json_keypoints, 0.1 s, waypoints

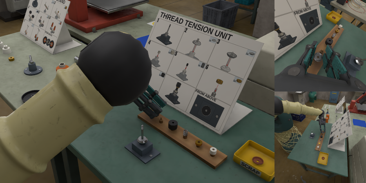R 811 -141 57, 32 -70 -63, -91 -41 -1, 29. Camera 251 -683 620, 56 63 -54, 75 -67 0
{"arm": {"points": [771.7, -56.9, 132.8, 832.7, -131.3, 57.1, 788.5, -151.4, 56.9]}}

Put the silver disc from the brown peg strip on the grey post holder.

{"arm": {"points": [751.8, -68.1, 171.5, 817.1, -138.2, 95.9, 779.0, -159.8, 95.7]}}
